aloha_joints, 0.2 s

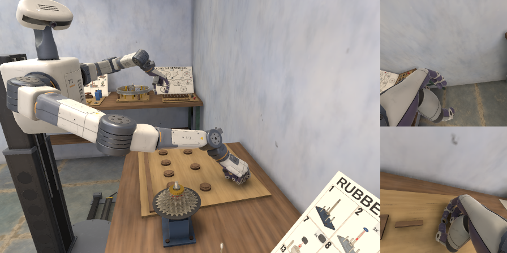R joints 75 30 -92 56 55 -45 69, 765 -238 7, 8 20 -98, 93 -37 0, 4, tips 18 32 106, 19 60 109, 6 44 66, -10 40 59, -21 39 54. L joints 93 79 -79 129 63 -93 77, 467 361 236, 1 -1 -100, -86 -50 -1, 55, tips 15 -12 124, 24 -82 125, 7 -82 125, -10 -40 66, -21 -39 59. Torso joints 680. Base. Camera 513 -963 526, 9 93 -36, 100 -9 0
[1.620, 1.379, -1.372, 2.253, 1.095, -1.615, 1.345, 0.57, 0.015, -0.012, 0.124, 0.024, -0.082, 0.125, 0.007, -0.082, 0.125, -0.010, -0.040, 0.066, -0.021, -0.039, 0.059, 1.307, 0.517, -1.609, 0.981, 0.956, -0.784, 1.206, 0.05, 0.018, 0.032, 0.106, 0.019, 0.060, 0.109, 0.006, 0.044, 0.066, -0.010, 0.040, 0.059, -0.021, 0.039, 0.054, 0.680, 0.000, 0.000, 0.000]

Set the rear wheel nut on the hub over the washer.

[1.621, 1.381, -1.372, 2.255, 1.095, -1.615, 1.345, 0.58, 0.015, -0.012, 0.124, 0.024, -0.082, 0.125, 0.007, -0.082, 0.125, -0.010, -0.040, 0.066, -0.021, -0.040, 0.059, 1.326, 0.532, -1.601, 1.010, 0.961, -0.810, 1.205, 0.00, 0.018, 0.034, 0.105, 0.019, 0.054, 0.106, 0.006, 0.044, 0.064, -0.010, 0.040, 0.058, -0.021, 0.040, 0.052, 0.680, 0.000, 0.000, 0.000]
